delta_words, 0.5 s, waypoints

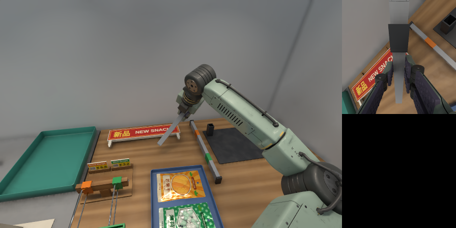R 52 372 569, -13 83 54, 78 43 -46, 19. Base. Head 9 33. Camera 1347, 0 55 84, 100 0 0

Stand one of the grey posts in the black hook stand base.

R right 82 up 55 away 30 tipaway 24 ccw 19 tipright 17 close 10 B500500500 E501500
